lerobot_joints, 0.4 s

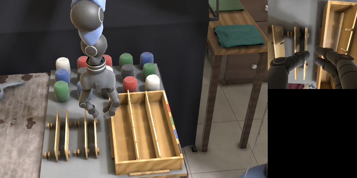R joints 84 72 -119 100 -57 -7 -16, 583 -601 117, -2 1 -100, -68 74 2, 12, tips 0 -18 177, 15 17 178, -15 17 178. Torso joints 904. Camera 1306 69 972, -64 -47 -61, -59 81 -1
{"j1.pos": 84.1, "j2.pos": 71.9, "j3.pos": -119.1, "j4.pos": 100.2, "j5.pos": -56.7, "j6.pos": -7.2, "j7.pos": -16.1, "grip.pos": 8, "thumb_x.pos": 0.0, "thumb_y.pos": -17.8, "thumb_z.pos": 176.9, "index_x.pos": 15.2, "index_y.pos": 16.7, "index_z.pos": 177.9, "middle_x.pos": -15.2, "middle_y.pos": 17.1, "middle_z.pos": 178.0, "t1.pos": 904.3}

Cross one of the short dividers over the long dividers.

{"j1.pos": 82.8, "j2.pos": 69.0, "j3.pos": -118.3, "j4.pos": 96.2, "j5.pos": -55.8, "j6.pos": -6.5, "j7.pos": -16.6, "grip.pos": 8, "thumb_x.pos": 0.0, "thumb_y.pos": -18.3, "thumb_z.pos": 176.1, "index_x.pos": 15.2, "index_y.pos": 16.7, "index_z.pos": 177.7, "middle_x.pos": -15.2, "middle_y.pos": 17.5, "middle_z.pos": 178.1, "t1.pos": 904.4}
